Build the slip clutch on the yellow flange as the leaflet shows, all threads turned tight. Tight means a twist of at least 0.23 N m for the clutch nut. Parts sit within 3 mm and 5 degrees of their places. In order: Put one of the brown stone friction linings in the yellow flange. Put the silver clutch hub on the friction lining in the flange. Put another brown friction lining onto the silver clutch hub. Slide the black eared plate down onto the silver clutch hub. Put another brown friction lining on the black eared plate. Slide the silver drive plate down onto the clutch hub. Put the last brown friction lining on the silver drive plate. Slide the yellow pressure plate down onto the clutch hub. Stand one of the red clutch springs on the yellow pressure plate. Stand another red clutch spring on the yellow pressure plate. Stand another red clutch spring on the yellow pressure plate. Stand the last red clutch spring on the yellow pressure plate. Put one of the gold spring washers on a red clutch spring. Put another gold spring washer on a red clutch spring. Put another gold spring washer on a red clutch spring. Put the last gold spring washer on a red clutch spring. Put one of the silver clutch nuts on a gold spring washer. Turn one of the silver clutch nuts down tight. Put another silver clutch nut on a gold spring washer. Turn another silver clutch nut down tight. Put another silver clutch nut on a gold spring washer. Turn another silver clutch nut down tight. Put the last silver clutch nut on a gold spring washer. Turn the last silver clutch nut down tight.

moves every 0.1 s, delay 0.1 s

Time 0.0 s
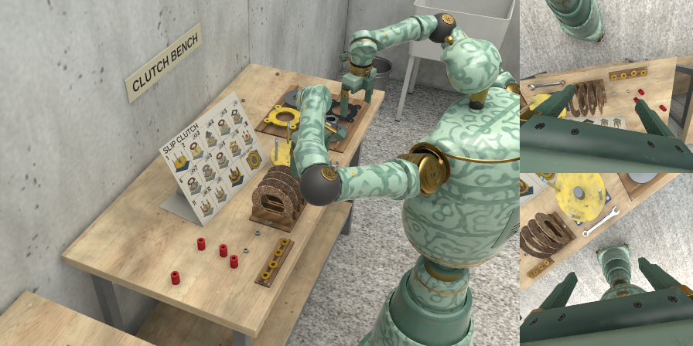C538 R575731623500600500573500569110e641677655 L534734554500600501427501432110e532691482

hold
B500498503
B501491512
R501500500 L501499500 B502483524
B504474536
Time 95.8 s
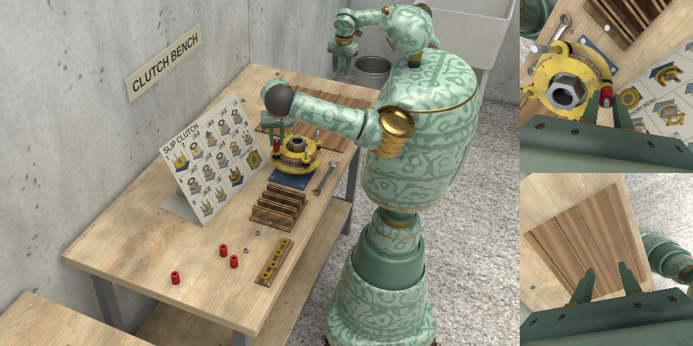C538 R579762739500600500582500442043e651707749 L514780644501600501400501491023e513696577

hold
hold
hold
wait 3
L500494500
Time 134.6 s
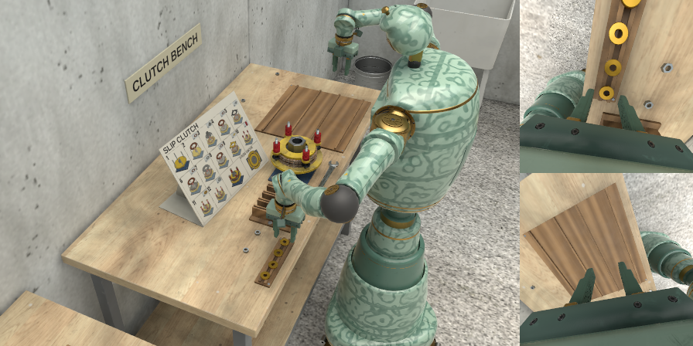C538 R579762739500600500582500442043e651707749 L517805553499600501409499541044e547717495

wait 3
L500502500
L500506501
L500510501
L500511500
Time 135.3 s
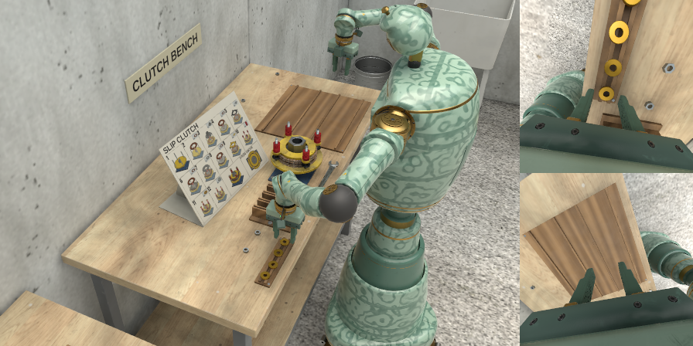C538 R579762739500600500582500442043e651707749 L517807554499600500409499541044e545717496

L500509500
L500507500
hold
L500501500
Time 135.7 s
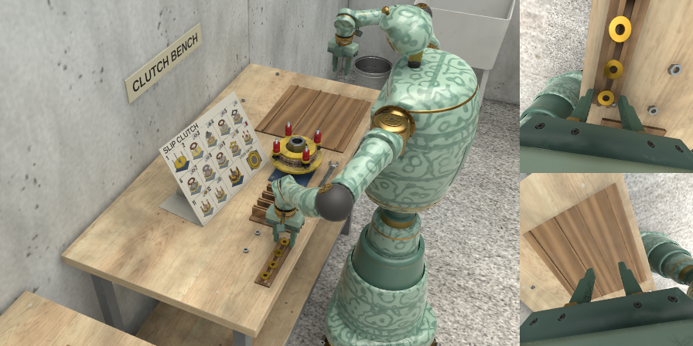C538 R579762739500600500582500442043e651707749 L517810554499600501409499541044e544718497

hold
L501500500500499500460
L501500500500499500460
L500500500500500500468
hold
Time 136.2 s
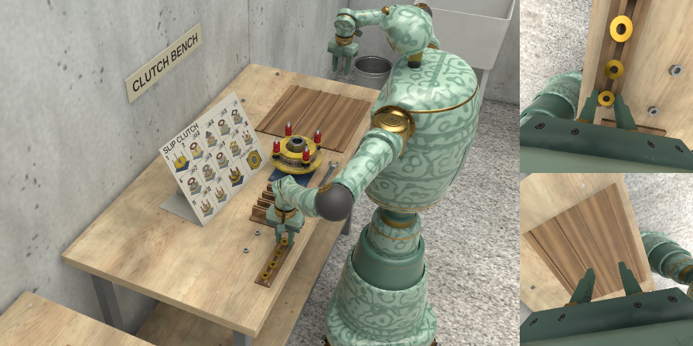C538 R579762739500600500582500442043e651707749 L517811554499600501409499541029e544718497

hold
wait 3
L500494500
L500486500
L500475503
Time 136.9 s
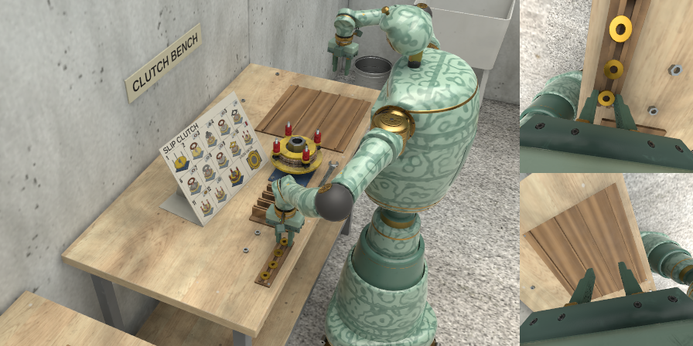C538 R579762739500600500582500442043e651707749 L517809554499600501409499541029e545717497

L500465508500501500500
L501462519500504500500
L501463531500506500500
L501470542500508499500
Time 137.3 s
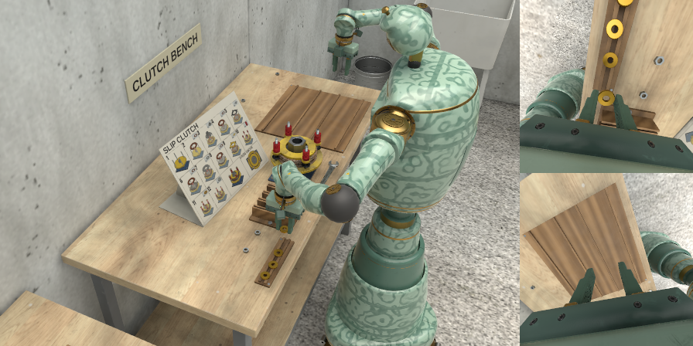C538 R579762739500600500582500442043e651707749 L517795559499600501410499544029e544715497

L501476548500509499500
L503479550500509500500e461492535
L505479550500509500500
L510480549501509500500
